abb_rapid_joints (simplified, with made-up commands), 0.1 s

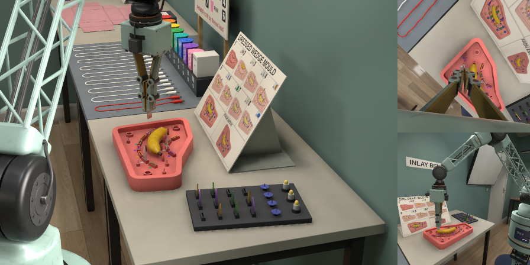R joints 28 42 91 0 46 21, 774 -399 923, 0 0 -100, -76 -66 0, 1. Torso joints 76. Base. Camera -959 -50 1653, 87 -25 -42, -28 -96 0
MoveAbsJ [28.1,42.5,91.2,-0.2,46.2,21.0], v10, fine, tool0;
g_MoveTo 0.9;
Set_torso [76.1];
Set_base [0.0,0.0,0.0];

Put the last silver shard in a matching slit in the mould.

MoveAbsJ [28.1,43.0,91.2,-0.3,45.7,21.1], v20, fine, tool0;
g_MoveTo 0.0;
Set_base [-0.1,0.0,0.0];
